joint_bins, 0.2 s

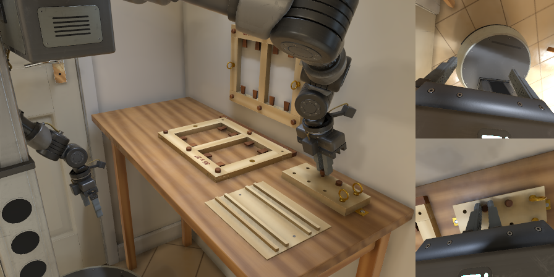R joints 63 62 -94 92 -44 -23 118, 524 -478 844, 35 -4 -94, -12 -99 0, 14. L joints -30 -4 -3 78 -4 -41 3, 140 172 540, 11 -15 -98, 0 -99 15, 110. Torso joints 832. Base. Camera -198 -891 1270, 58 71 -41, 77 -63 0

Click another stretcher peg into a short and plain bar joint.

136 124 131 138 113 122 143 1 128 128 128 128 128 128 128 255 128 128 128 128
